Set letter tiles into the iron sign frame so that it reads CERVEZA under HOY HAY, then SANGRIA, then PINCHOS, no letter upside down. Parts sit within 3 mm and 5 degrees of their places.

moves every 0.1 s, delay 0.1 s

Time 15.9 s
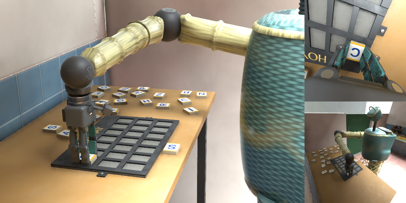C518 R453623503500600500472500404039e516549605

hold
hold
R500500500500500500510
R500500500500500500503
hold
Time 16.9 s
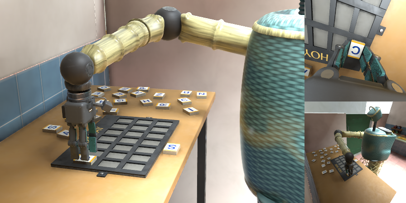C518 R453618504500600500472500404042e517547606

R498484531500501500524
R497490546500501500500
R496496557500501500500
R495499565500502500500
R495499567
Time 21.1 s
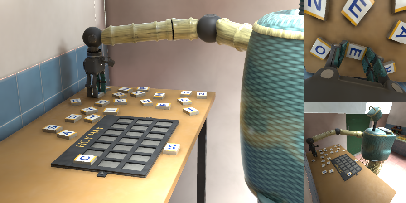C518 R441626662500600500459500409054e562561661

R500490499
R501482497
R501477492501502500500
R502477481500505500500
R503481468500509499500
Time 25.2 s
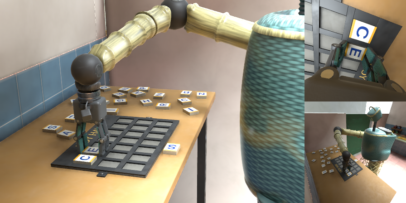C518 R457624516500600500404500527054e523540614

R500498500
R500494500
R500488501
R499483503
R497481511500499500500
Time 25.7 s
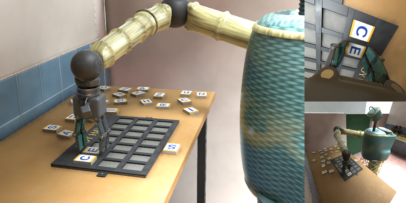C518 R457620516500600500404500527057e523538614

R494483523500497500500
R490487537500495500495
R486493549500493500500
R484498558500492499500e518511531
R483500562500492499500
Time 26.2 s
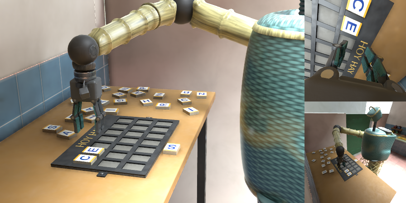C518 R451614539500600500401500517052e532538627

R482500563500492500500
R482499563500492501500
R482499564501492500500
R482500564501491500500
R482500563501491500500
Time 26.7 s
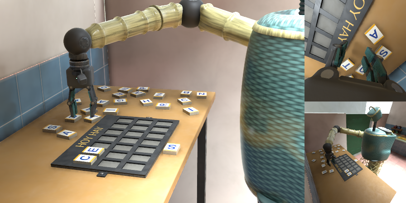C518 R441614573500600500400500501052e541543640

R482499564501492500500
R482499564500492501500
R482499564500491501500
R482500564501491500500
R481500563501492500500
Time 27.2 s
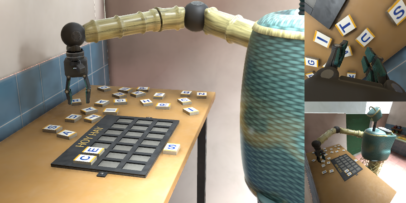C518 R431614609501600499401501484052e546548646

R482502559501492501500
R484505555501493501500
R487509545501494501500
R489510533501495501500
R492509520
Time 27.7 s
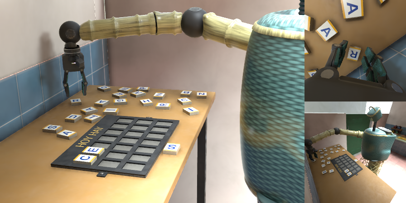C518 R424617635500600499404500473052e544553646

R496507509501499500500
R498504503
hold
R500500499
hold
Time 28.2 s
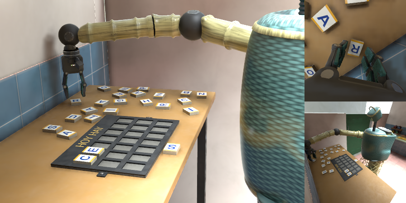C518 R422620639500600500404500471052e543555645

hold
R500504500
R500508500
R500512500
R500513500
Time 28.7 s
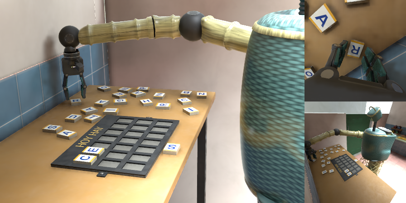C518 R422622639500600500404500471052e543556645

R500510499
R500505499500500500481
R500502500
hold
hold
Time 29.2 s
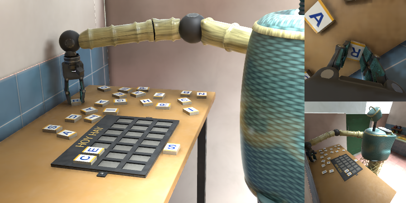C518 R423626639500600500404500471039e542558645

R500499499
R500495499
R500489499
R501482497
R503478493500498500500
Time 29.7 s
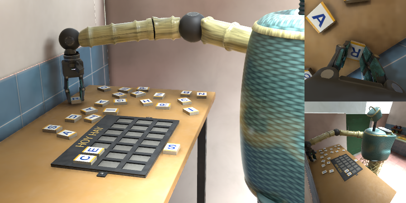C518 R423623639500600500404500471039e543557645

R506477483500495500500
R510480471500492500500
R516488456500489500500e509493507
R519495444500486500500
R521499438500484499500
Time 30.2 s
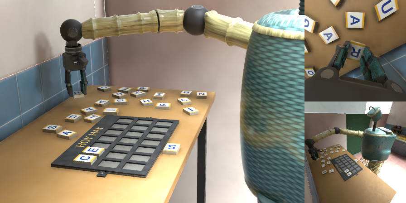C518 R428613623499600501409500458039e546551647

R522500435499483499500
R523500434499483499500
R523501434499483499500
R522500435499483499500
R522500434499483499500
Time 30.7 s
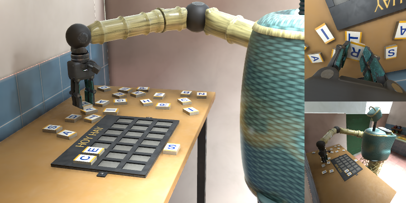C518 R440613588500600501427500432039e546548646

R523500434500483499500
R523501434500482499500
R522501433499482500500e482502482
R521502435499483500500
R520505441499485499500
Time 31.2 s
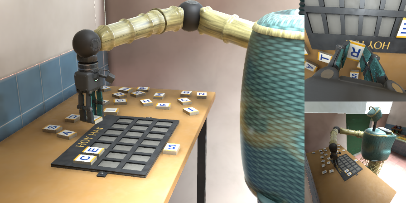C518 R454614550499600501455500411039e537546636

R518508447500486499500
R514510459500489500500
R510510471499493500500
R506508484499496500500
R502506493
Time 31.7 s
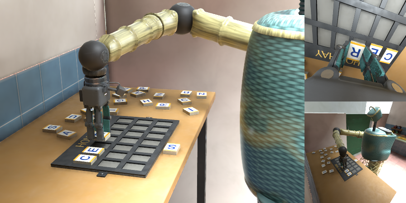C518 R461618530500600500471500404039e530547628

hold
hold
hold
R500503500
R500506499500499500500
R500508499
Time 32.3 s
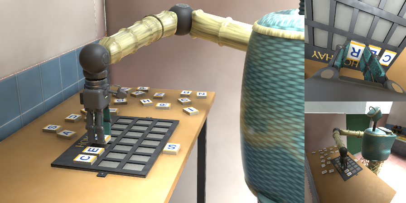C518 R461620529500600500472500404039e529548627

R501508500
R501507500
R500505500
hold
hold
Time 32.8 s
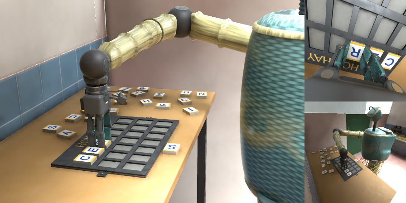C518 R461624529500600500473500404039e529550627

R500500500500500500510
R500500500500500500504
hold
R500496499
R500491500
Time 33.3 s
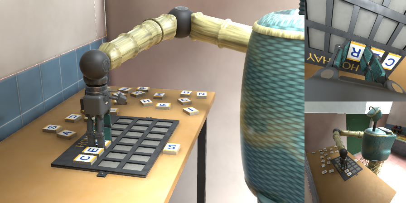C518 R461624529500600500473500404043e529550627

R501485502500501500500
R502481506500503500500
R503481517500508500500
R505484528500513500509
R508490542500519500500e525495528
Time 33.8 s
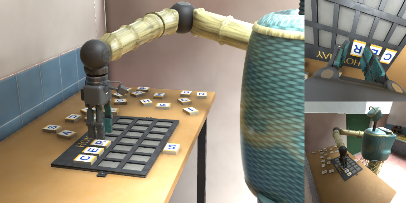C518 R462615534500600500465500406043e534544632

R510495552500525500500e531499534
R511498558500527500500e536497536
R511499561500528500500
R512500562500529499500
R512500562500529499500
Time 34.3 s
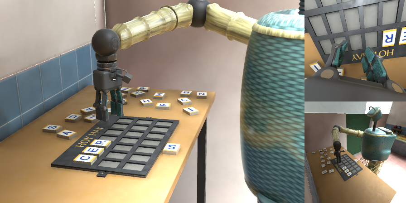C518 R467613561499600500429500429052e549543648

R511499562500529500500
R512499561500529500500e540500526
R512499561501529500500e538502523
R511500561501529500500
R511500561500528500500
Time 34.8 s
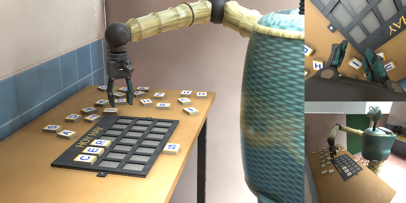C518 R473613595500600500403500477052e572542663

R511499561500528500500
R512499561500529500500
R511499561501529500500
R512500561501529499500e529505511
R511501560500528500500e528506510
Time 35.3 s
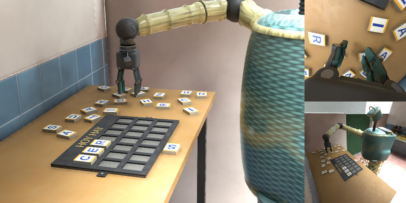C518 R479613629500600500405500531052e591542672

R510505555500526500500e524505508
R509508548501523500500
R507510537501517500500
R504510526501512500500
R503509515501507500500
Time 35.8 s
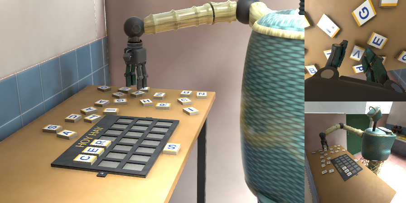C518 R485617658500600499430500571052e603546676

R501506507501503500500
R500502502500501500500
hold
hold
hold
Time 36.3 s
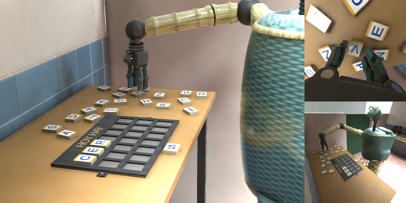C518 R485619661500600500434500575052e604547677

hold
R499499498
hold
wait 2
R500504500
R501509501
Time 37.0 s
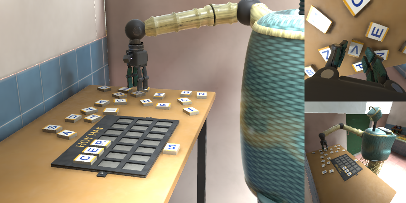C518 R485619661500600500434500575052e604547677

R501513501
R500513500
R500509499
R500505499500500500481
R500502500
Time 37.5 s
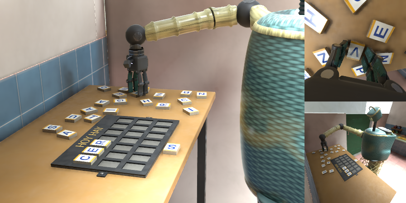C518 R485625661500600500434500575052e604549677

R500501500
hold
R500500499
R500496499
R500490499
R499482497500499500500
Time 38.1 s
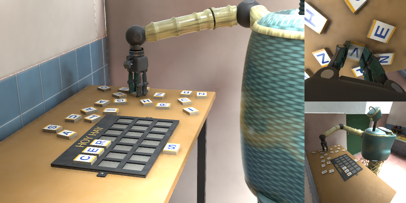C518 R485625661500600500434500575039e604549677

R499477493500497500500
R497477483501491500500
R495481471501485500500
R492489457500479499500e484496495
R490495448500473499500e478500494
